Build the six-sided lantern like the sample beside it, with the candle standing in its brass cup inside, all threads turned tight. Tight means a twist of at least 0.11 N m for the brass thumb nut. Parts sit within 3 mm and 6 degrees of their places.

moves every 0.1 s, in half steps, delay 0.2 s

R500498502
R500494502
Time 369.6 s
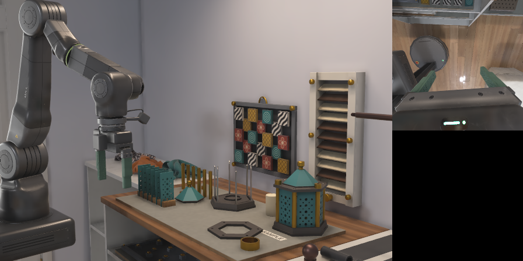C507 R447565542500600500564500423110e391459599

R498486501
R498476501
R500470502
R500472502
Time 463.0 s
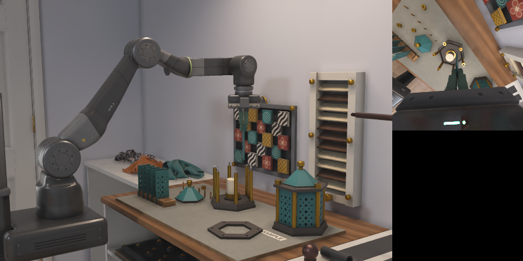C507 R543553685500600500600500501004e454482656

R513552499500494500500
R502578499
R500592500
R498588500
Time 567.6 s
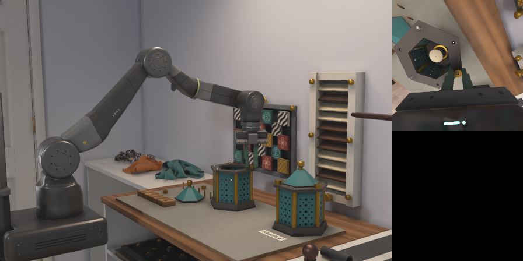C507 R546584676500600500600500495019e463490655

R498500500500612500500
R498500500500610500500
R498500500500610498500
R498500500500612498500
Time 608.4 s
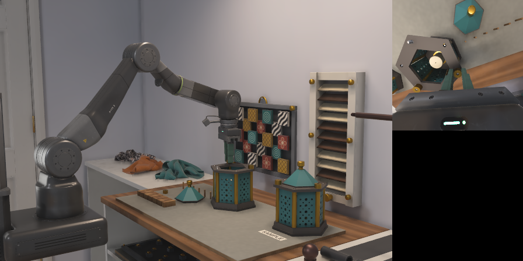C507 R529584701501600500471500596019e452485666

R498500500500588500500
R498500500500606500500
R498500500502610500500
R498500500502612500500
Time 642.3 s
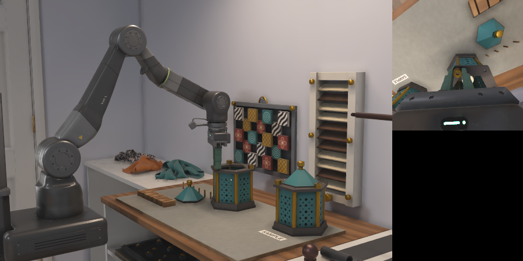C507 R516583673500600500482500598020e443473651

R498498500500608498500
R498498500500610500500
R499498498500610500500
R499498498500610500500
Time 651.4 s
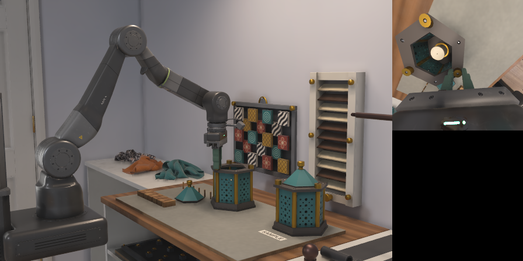C507 R516584673500600500460500408020e443473651

R498500500500610500500
R498500500500610500500
R498500500500612500500
R498500500500612500500
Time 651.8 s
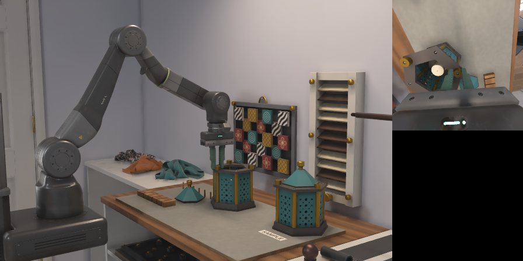C507 R516584673500600500405500469020e443473651

R498500500500604500500
R498500500500564500500
R498500500500522500500
hold
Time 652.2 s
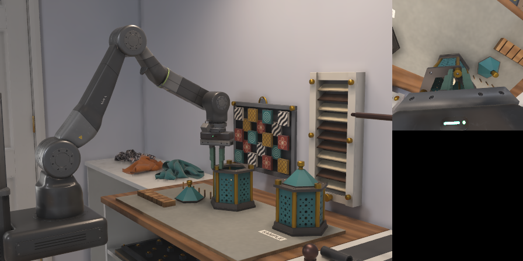C507 R516584673500600500413500549020e443473651

hold
R498500500500500500510
R498500500500500500507
hold
hold
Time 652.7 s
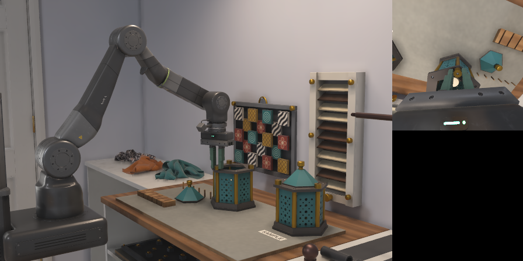C507 R516584673500600500418500558020e443473651

R498498500500492500500
R498498500500452500500
R498498500500410500500
R499498498500392500500
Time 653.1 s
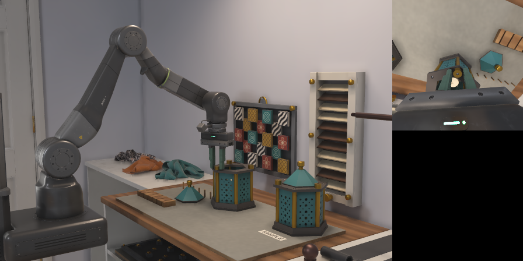C507 R516584673500600500417500556027e443473651

R499498498500388500500
R498498500500386500500
R498498500500388500500
R498498500500388500500
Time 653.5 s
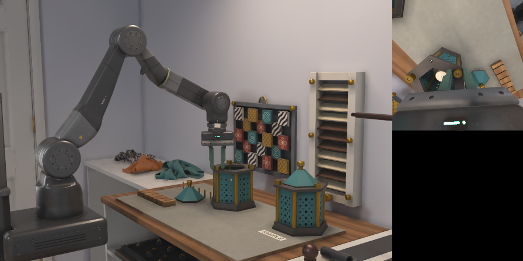C507 R516584673500600500401500483027e443473651

R498498500500388500500
R498498500500388500500
R498500500500388500500
R498500500500386500500
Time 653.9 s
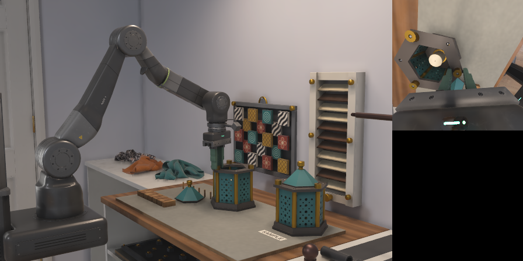C507 R516584673500600500448500415027e443473651

R498498500500386500500
R498498500500388500500
R499498498500388500500
R499498498500388500500
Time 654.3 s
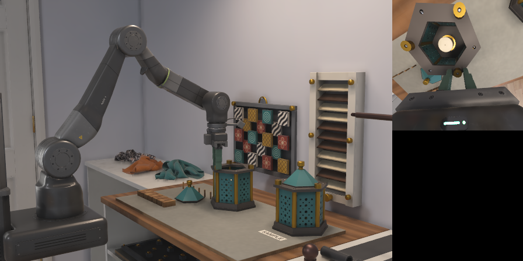C507 R516584673500600500531500405027e443473651

R498498500500388500500
R498500500500388500500
R498500500500388500500
R498498500500388500500
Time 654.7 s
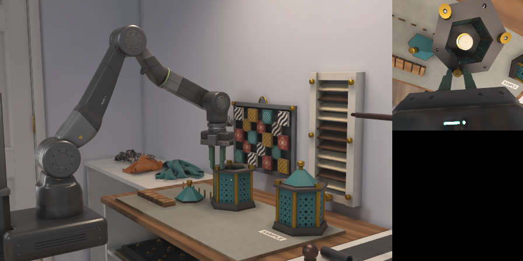C507 R516584673500600500592500461027e443473651

R498498500500388498500
R498498500500386498500
R498498500500394500500
R498498500500436500500
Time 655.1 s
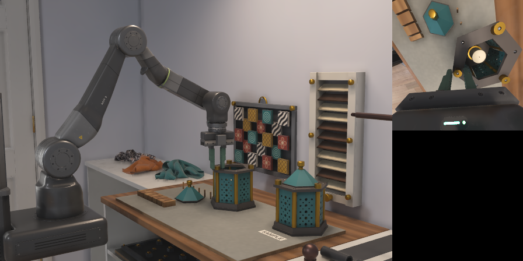C507 R516584673500600500590500544027e443473651

R498500500500478500500
hold
hold
R498498500500500500473
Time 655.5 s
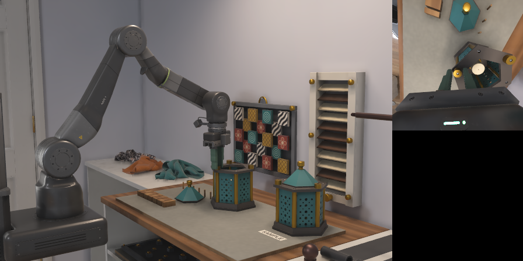C507 R516584673500600500557500582027e443473651

hold
hold
hold
hold
hold
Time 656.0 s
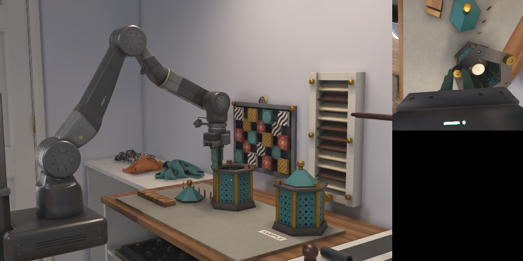C507 R516584673500600500557500582020e443473651

R499498498500508500500
R499498498500546500500
R499498498500584500500
R498498500500602500500
R498498500500606500500
R499498498500606500500
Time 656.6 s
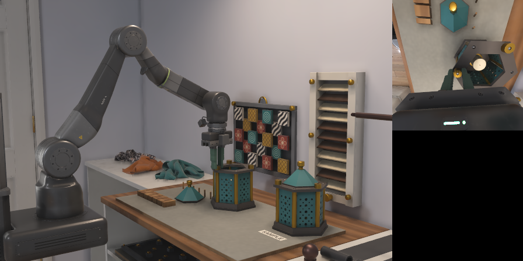C507 R516584673500600500581500559020e443473651

R499498498500604500500
R499498498500604500500
R499498498500606500500
R497498497498606500500
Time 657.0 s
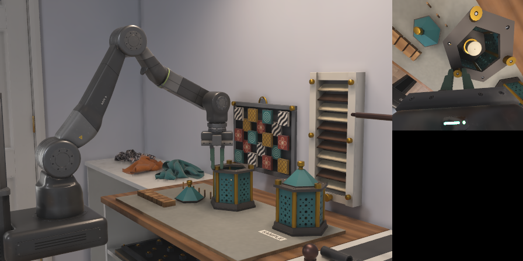C507 R516584673500600500599500483020e443473651

R496498499498606500500
R496498499500606500500
R496498499500604500500
R497498497500604500500
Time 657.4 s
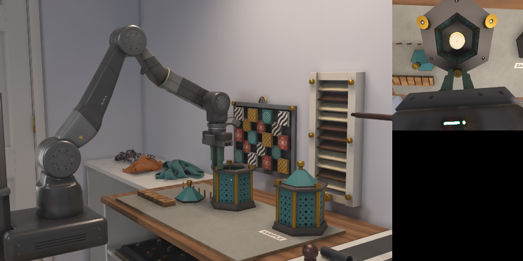C507 R516584673500600500556500417020e443473651

R496498499500606500500
R496498499500606500500
R496498499500606500500
R496498499500606500500
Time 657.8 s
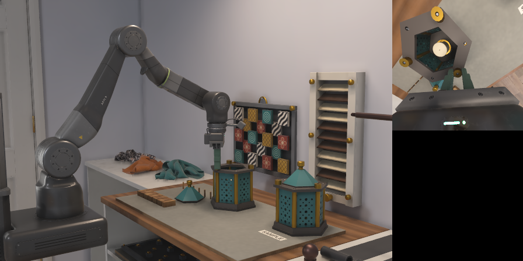C507 R516584673500600500479500402020e443473651

R496498499500602500500
R498498500500586500500
R499498498500568500500
R499500498500558500500
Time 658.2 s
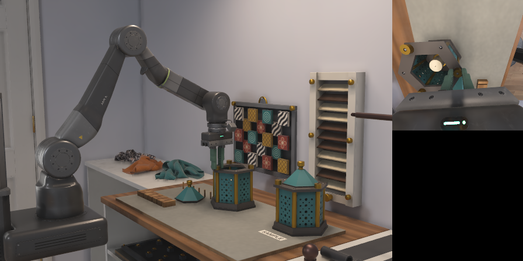C507 R516584673500600500416500446020e443473651

R498500500500556500500
R498500500500558500500
R498500500500560500500
R498500500500560500500
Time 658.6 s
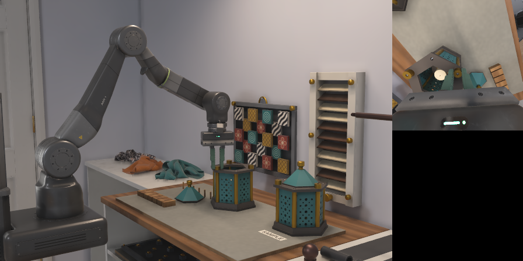C507 R516584673500600500401500490019e443473651

R498498500500556500500
R498498500500534500500
R498498500500512498500
hold
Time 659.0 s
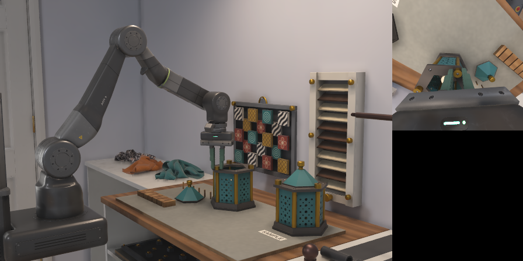C507 R516584673500600500405500533020e443473651

hold
R498498500500500500524
hold
hold
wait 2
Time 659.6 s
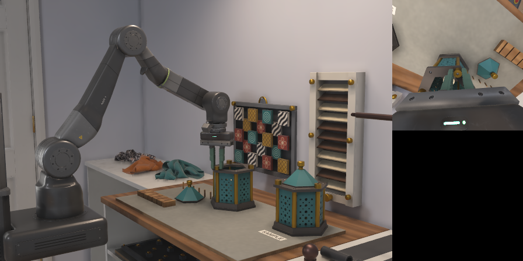C507 R516584673500600500407500538020e443473651

hold
R498498500
R498488500
R496476501
R490470508500498500500
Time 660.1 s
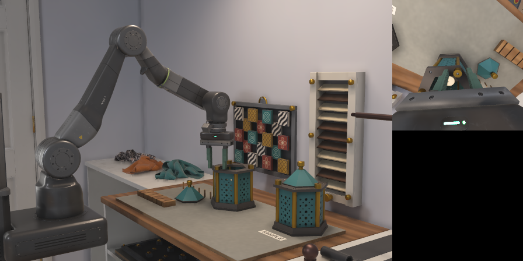C507 R516584673500600500407500538044e443473651

R481472518500496500500
R464482539500494500500
R448496558500490500500
R439508568500488500500
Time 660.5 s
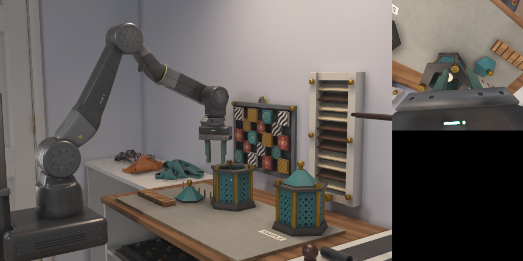C507 R514578675500600500407500536044e439471650

R439518570500488500500
R439528568500488500500
R442538565500490500500
R453546553500492500500
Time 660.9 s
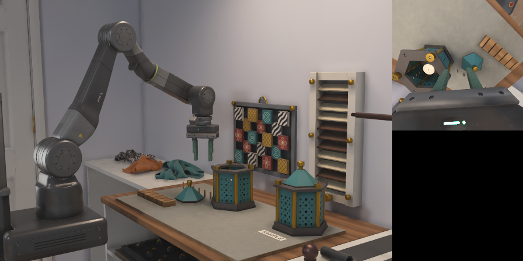C507 R502580689500600500404500528044e433469656

R464550539502492500500
R479548522
R490542508
R496530499500500500500
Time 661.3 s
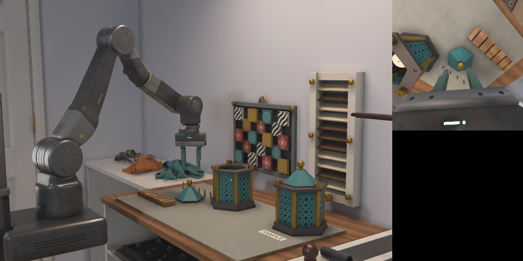C507 R492590701500600500402500521044e432472664

R499516498
R499506498
hold
hold
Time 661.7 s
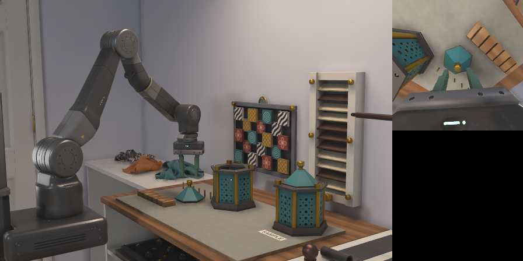C507 R491597703500600500402500521044e434474667

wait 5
R500510498
R499522496
R499530498
R499532498
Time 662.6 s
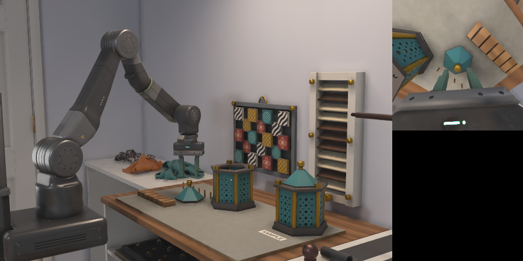C507 R491598703500600500402500521044e434475668

R499526498
R499514498
R499506498
hold
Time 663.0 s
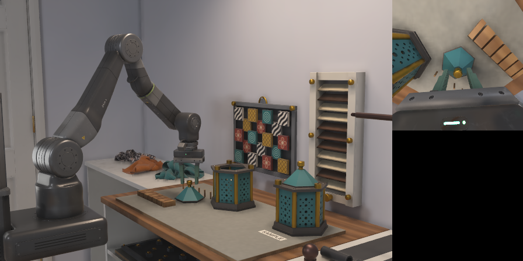C507 R491605702500600500402500521044e437478670

hold
hold
R500498500500500500470
hold
hold
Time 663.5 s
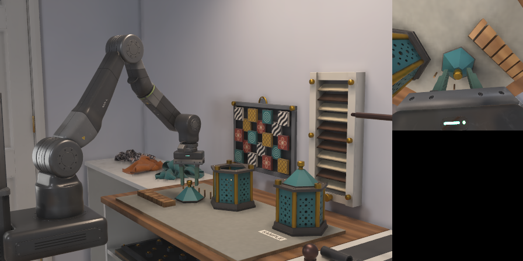C507 R491606702500600500402500521044e437478671

hold
R499498498
hold
R499492498
R499480498500500500490
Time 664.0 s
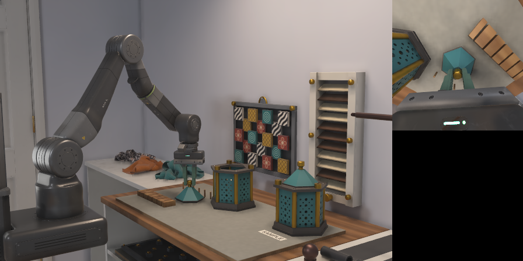C507 R491606702500600500402500521021e437478671

R498456500
R498430500
R500408498
R505396497
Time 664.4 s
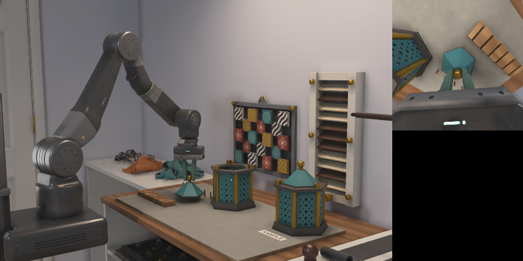C507 R491599702500600500402500521021e435476669

R510394494500504500500
R517396490500508500500
R528400484500510500500
R542408477500514500500
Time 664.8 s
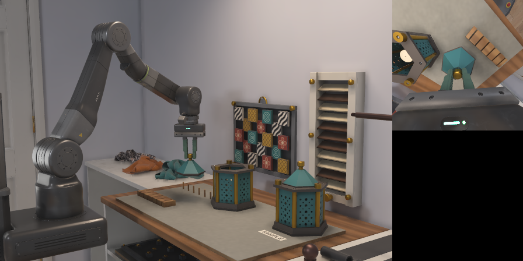C507 R492577702500600500403500523021e428469660

R556422470500520500500
R570438463500526500500
R582462457500530500500
R589486455500532498500
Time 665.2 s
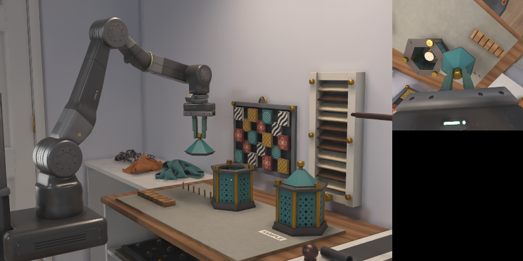C507 R503558696500600500406500535021e427466654

R586506456500530498500
R577518460500528500500
R561526469500522500500
R539532480500514498500
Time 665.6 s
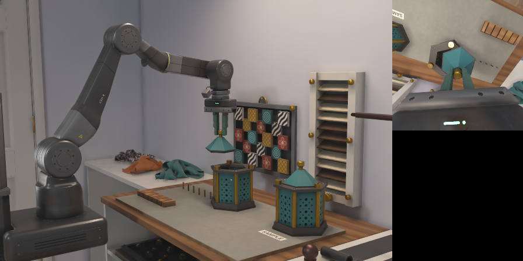C507 R522557687500600500417500556021e438471653

R519528488500508498500
R505520495
R498512500
hold
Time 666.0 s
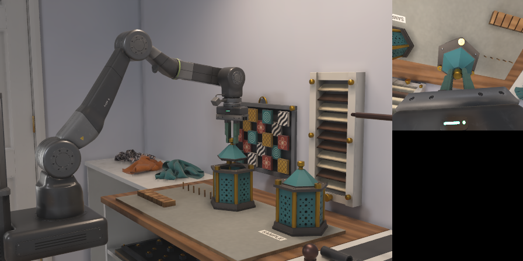C507 R530563683500600500423500564021e446476654

R498498500
hold
hold
R498510500498500500500
R498522500
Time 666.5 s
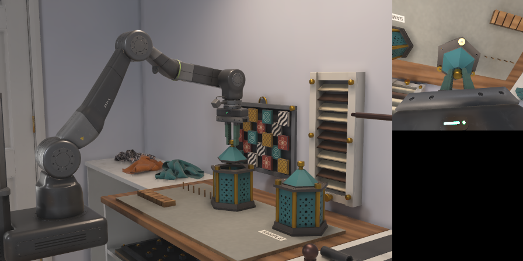C507 R530564683500600500423500564021e447477654

R498526501498500500500
R498522500
R498516500
R498512500
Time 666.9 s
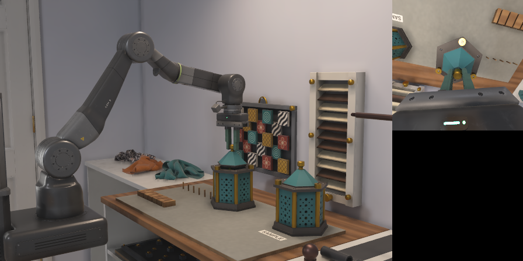C507 R530569683500600499423501564021e448478655

R498506500
hold
hold
hold
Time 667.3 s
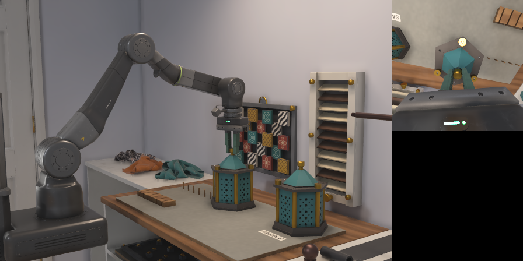C507 R530572683500600499423501564021e449478656

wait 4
R498498500500500498539
hold
R496498499500500500500
hold
R498498500
hold
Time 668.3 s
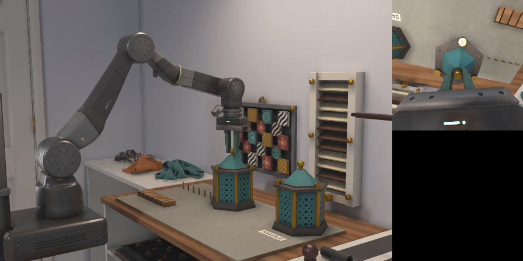C507 R530572683501600499423501564034e449478656

R498492500
R498482500
R494470499
R491460496
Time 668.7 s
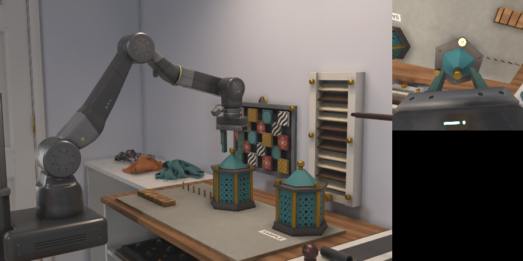C507 R530571683501600499423501564060e449478656

R475452486
R455450473
R437448463
R428450458
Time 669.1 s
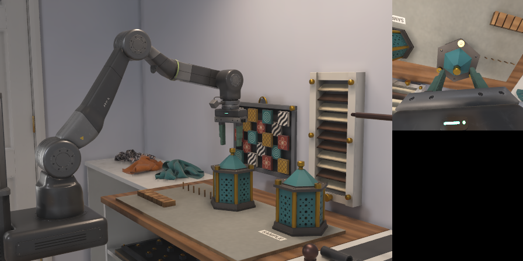C507 R528564682501600499423501564060e445475653

R429458459
R435466462
R444474468
R453482475
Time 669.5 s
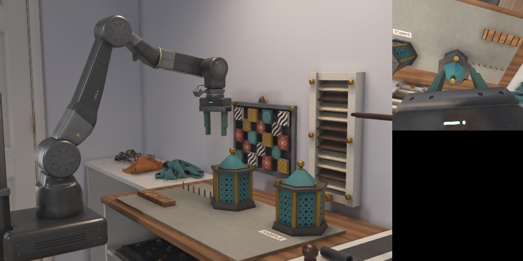C507 R513553674501600499423501564060e430465645

R465490482
R478496487
R489500493
hold
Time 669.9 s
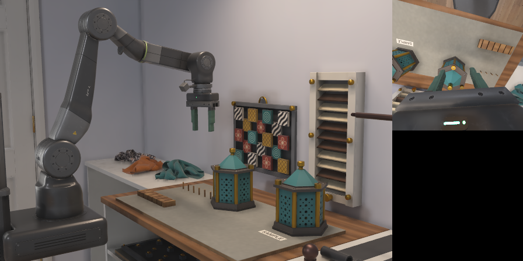C507 R503549668501600499423501564060e420460639

hold
hold
hold
hold
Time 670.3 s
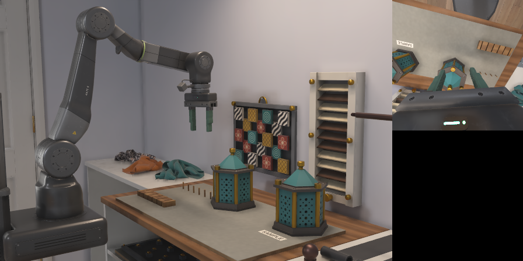C507 R502549667501600499423501564060e419460639

hold
hold
hold
hold
